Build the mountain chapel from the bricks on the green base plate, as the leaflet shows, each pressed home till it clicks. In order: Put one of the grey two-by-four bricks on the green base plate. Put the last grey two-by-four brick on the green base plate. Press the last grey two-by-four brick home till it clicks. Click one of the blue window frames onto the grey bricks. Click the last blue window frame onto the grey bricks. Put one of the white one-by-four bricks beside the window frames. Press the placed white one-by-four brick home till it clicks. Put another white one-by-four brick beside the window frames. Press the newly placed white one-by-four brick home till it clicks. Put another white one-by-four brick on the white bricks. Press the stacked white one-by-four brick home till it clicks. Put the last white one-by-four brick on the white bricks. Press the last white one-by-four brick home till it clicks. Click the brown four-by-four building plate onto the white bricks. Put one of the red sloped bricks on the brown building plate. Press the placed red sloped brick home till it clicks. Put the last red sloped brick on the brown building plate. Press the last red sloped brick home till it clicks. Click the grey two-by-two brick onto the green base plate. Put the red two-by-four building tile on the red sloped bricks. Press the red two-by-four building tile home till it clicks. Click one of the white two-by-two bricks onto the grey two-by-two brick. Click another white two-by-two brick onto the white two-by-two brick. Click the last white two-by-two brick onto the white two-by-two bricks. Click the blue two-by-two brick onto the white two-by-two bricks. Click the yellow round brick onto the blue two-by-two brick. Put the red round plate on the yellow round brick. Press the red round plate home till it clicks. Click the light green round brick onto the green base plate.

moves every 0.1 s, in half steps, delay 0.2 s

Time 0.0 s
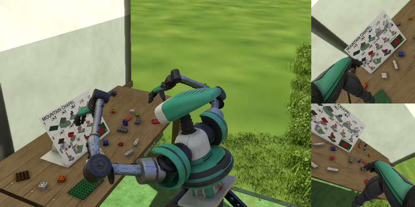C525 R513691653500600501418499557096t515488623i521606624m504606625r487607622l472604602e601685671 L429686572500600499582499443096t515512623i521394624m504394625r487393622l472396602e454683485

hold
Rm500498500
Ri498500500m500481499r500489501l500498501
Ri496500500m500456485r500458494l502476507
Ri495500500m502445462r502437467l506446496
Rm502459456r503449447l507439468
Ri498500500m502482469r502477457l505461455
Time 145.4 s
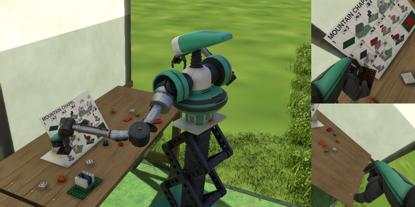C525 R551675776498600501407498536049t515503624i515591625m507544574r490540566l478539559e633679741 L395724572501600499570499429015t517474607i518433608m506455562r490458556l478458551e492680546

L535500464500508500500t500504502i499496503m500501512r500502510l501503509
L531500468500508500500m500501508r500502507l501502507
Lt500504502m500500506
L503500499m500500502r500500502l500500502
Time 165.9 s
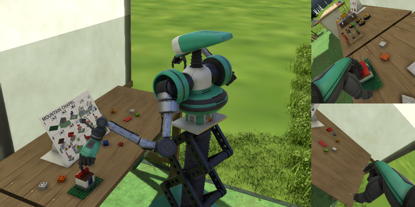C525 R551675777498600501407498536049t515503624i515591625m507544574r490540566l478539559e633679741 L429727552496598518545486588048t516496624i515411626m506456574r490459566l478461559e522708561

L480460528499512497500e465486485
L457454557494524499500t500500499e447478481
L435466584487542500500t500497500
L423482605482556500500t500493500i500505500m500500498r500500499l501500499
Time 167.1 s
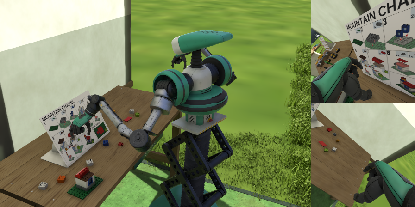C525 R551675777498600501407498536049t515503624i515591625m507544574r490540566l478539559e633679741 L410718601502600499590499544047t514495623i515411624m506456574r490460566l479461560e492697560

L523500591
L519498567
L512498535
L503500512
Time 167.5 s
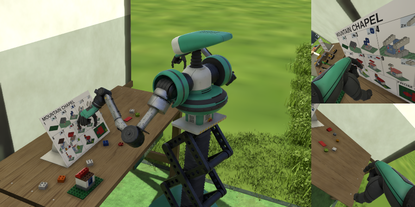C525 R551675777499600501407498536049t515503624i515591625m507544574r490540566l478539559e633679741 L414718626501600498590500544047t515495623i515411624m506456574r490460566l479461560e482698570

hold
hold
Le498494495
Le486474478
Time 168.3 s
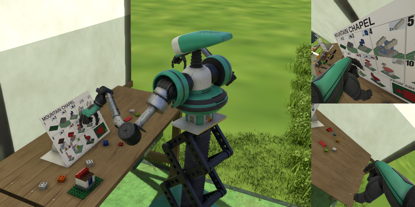C525 R551675777498600501407498536049t515503624i515591625m507544574r490540566l478539559e633679741 L415718629501600499590500544047t515495623i515411624m506456574r490460566l479461560e478694569

Le471424473
Le473422478
Le476426484
Le486452491
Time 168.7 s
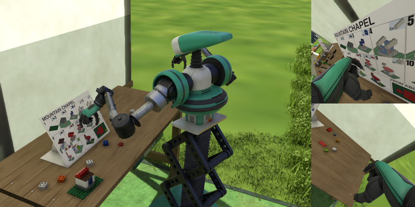C525 R551675777498600501407498536049t515503624i515591625m507544574r490540566l478539559e633679741 L415718629500600499590500544047t515495623i515411624m506456574r490460566l479461560e472679562

hold
hold
hold
L504474506500504500500
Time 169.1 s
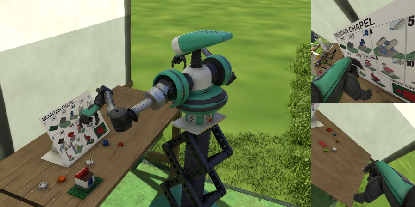C525 R551675777498600501407498536049t515503624i515591625m507544574r490540566l478539559e633679741 L415718629500600499590500544047t515495623i515411624m506456574r490460566l479461560e468669560

L508446515500506500500
L517426539500514500500
L531426566501520498500
L540440592500528500500
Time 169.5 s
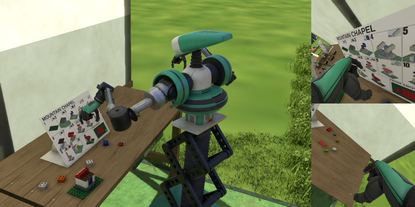C525 R551675777498600501407498536049t515503624i515591625m507544574r490540566l478539559e633679741 L416713630500600499591500542047t515495623i515411624m506456574r490460566l479461560e468668561

L547460609500532500500
L549478619500534500500
L550488622500534500500
L548496623500536500500
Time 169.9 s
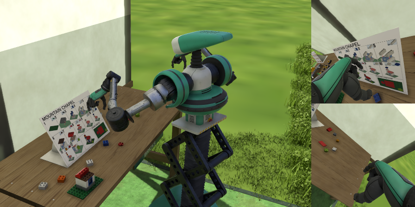C525 R551675777499600501407498536049t515503624i515591625m507544574r490540566l478539559e633679741 L425700651501600499598499522047t515495623i515411624m506456574r490460566l479461560e463676574

L541500624501536498500e487518596
L522500626501534498500e490508595
L499500626502532501500e494500595
L464500616502526501500e496490587
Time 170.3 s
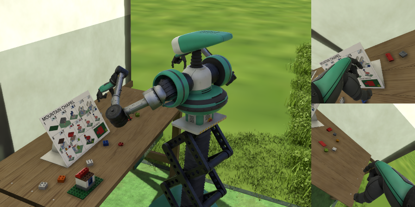C525 R551675777499600501407498536049t515503624i515591625m507544574r490540566l478539559e633679741 L433699673501600498600499500047t515495623i515411624m506456574r490460566l479461560e460683594

L431502602502520501500e497480576
L402502579503512499500
L387502559
L384510538
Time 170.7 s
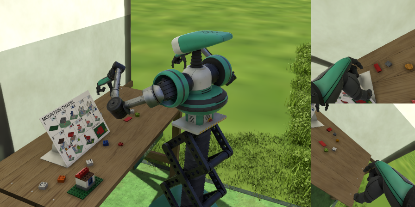C525 R551675777498600501407498536049t515503624i515591625m507544574r490540566l478539559e633679741 L426699699501600497598499480047t515495623i515411624m506456574r490460566l479461560e459681613

L397526521
L433568506
L469608496
L491634491
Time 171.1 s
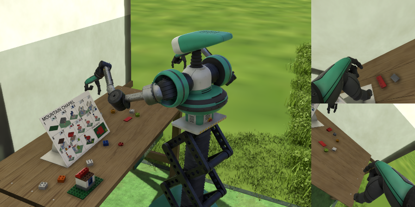C525 R551675777498600501407498536049t515503624i515591625m507544574r490540566l478539559e633679741 L405703707502600498598498478047t515495623i515411624m506456574r490460566l479461560e459675625

L496634494e518542486
L500624496
L501606498
L501582498
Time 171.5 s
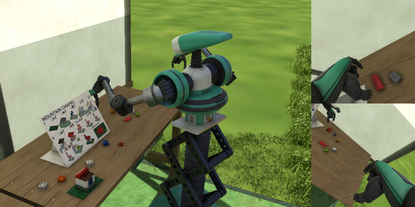C525 R551675777498600501407498536049t515503624i515591625m507544574r490540566l478539559e633679741 L403728706501600498598498478047t515495623i515411624m506456574r490460566l479461560e462682624

L499556497
L499528497
L501510498
hold
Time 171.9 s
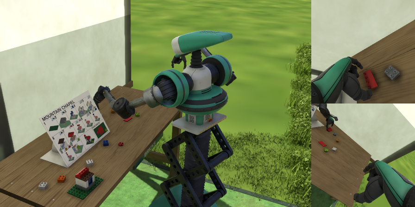C525 R551675777498600501407498536049t515503624i515591625m507544574r490540566l478539559e633679741 L403743706501600498598498479047t515495623i515411624m506456574r490460566l479461560e466687625

hold
L498510499501500503500
L498520499
L500526500
L500524500
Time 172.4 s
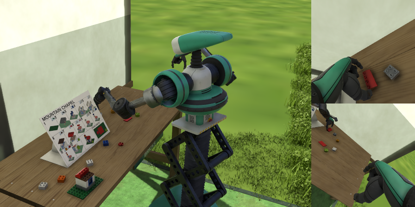C525 R551675777498600501407498536049t515503624i515591625m507544574r490540566l478539559e633679741 L403745706500600499598499479047t515495623i515411624m506456574r490460566l479461560e466688625

L500522500
L500516500t501499498i500503495
L500510500t500496493i499505492
Lt500496493i500505493
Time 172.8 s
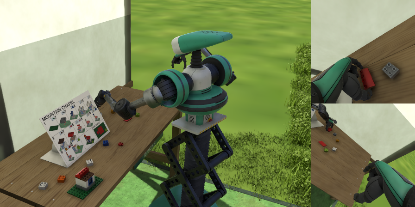C525 R551675777498600501407498536049t515503624i515591625m507544574r490540566l478539559e633679741 L403750706500600499598500479047t515495623i515411624m506456574r490460566l479461560e467689626

L500502500t500495492i500504493
Lt500496498i500502501
Lt500494502i500506502m500500498r500499498l500500499
Lt500491503i501511502m500500497r500500497l501500497
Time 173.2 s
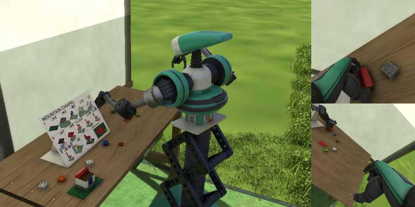C525 R551675777498600501407498536049t515503624i515591625m507544574r490540566l478539559e633679741 L403752706500600499598500479041t515492616i515416615m506456574r490460566l479461560e468689627

Lt501489501i502513499m500500497r500500497
Lt501488499i502512498m500500497r500500497l501499497
L500494500i501511497m500500497r500500497l501500497
L500474500m500500497r500500497
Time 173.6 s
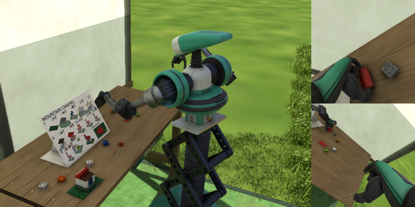C525 R551675777498600501407498536049t515503624i515591625m507544574r490540566l478539559e633679741 L403752706500600499598500479039t515491618i515417617m506456572r490460564l479461558e468689627

L506450501m500500497r500500497l500500498
L530430501499500502500
L558426503497500501500m500500497r500499497l500500498e488496470
L590448506495500502500e496506471
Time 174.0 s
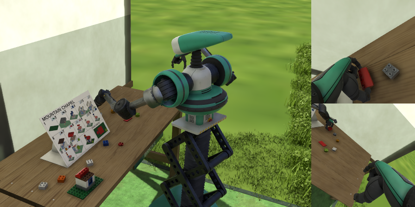C525 R551675777498600501407498536049t515503624i515591625m507544574r490540566l478539559e633679741 L403747706500600499598500479039t516491618i515417616m506456568r490460560l479461554e467688625

L614480508m500500497l500499498e507518481
L614522508496500500500
L590546507497500501500m500499498r499499499
L554560504497500501500
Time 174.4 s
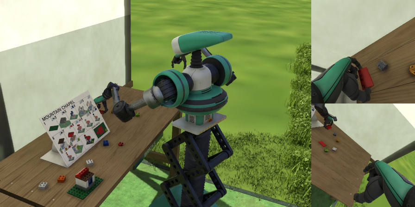C525 R551675777498600501407498536049t515503624i515591625m507544574r490540566l478539559e633679741 L416736707498600498598502479039t515491617i515417616m506456565r491459557l479461552e466690620

L523554502r499498499l500499499
L504534500
hold
hold
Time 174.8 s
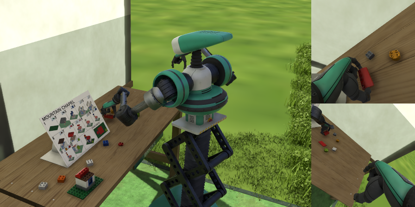C525 R551675777498600501407498536049t515503624i515591625m507544574r490540566l478539559e633679741 L432746708497600496598502479040t515491617i515417616m506455563r490458556l478459551e470695619

hold
L500508500499500497500
L500516500497500496500
L500518500
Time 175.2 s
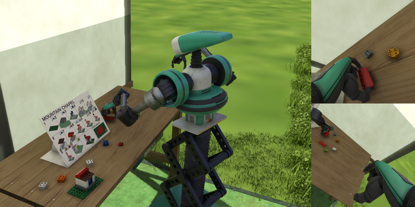C525 R551675777498600501407498536049t515503624i515591625m507544574r490540566l478539559e633679741 L432748708497600496598502479040t515491617i515417616m506455563r490457556l478459551e471696620

L500516500498500499500t500491499i501508499
Lt500497500i500503500
Lt500501501i500500501
Lt500501503i500499503
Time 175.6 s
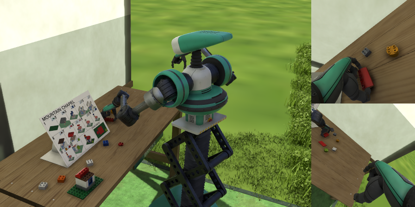C525 R551675777498600501407498536049t515503624i515591625m507544574r490540566l478539559e633679741 L432751708499600494598500479040t515491617i515417616m506455563r490457556l478459551e471696621

Lt500502504i500498504
Lt501501505i500498505
Lt500502504i500498504
Li500498503m500501505r500502503l500501501
